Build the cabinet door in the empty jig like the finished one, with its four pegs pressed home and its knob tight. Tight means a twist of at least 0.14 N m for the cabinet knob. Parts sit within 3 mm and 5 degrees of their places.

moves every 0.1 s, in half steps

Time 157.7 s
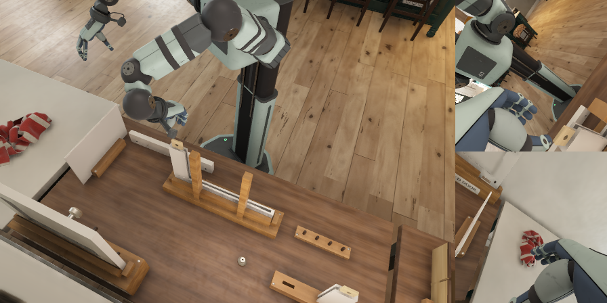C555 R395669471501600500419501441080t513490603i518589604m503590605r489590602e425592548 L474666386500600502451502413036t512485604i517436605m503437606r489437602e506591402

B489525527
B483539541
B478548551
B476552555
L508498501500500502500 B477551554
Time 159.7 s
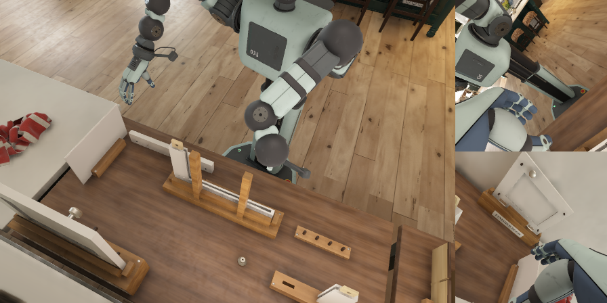C555 R441669422501600501437501423080t513490603i518589604m503590605r489590602e451592504 L541667360498600502469502405036t512485604i517436605m503436605r489436602e567591384

L519510486498540504500m500499500
L522512481496552504500
L526516477496562504500
L527518473496566504500
L532518466494568505500
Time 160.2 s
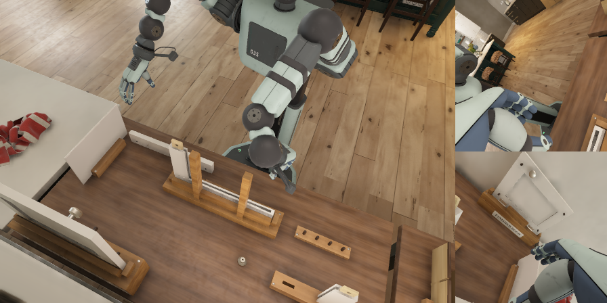C555 R441669422501600500437501423080t513490603i518589604m503590605r489590602e451592504 L546671353495600502426498433037t512485604i517436605m503435605r489435602e557590391

L536518460492568505500
L539518453494568505500
L541520449494568503500
L544518443492566503500
L547516436492566503500
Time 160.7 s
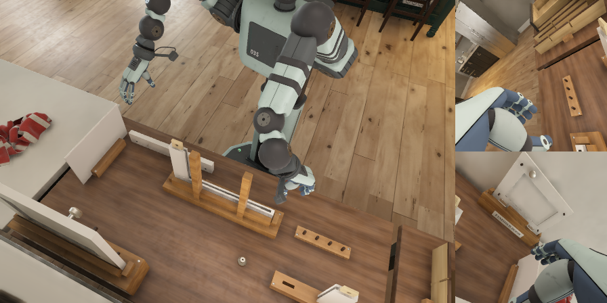C555 R441669422501600500437501423080t513490603i518589604m503590605r489590602e451592504 L556676339492600501401492489037t512485604i517436605m503435605r489435602e554588395

L550514428492568501500
L554514422492568501500
L555512417492568499500
L555510415492568499500e517512474
L553508416494568499500
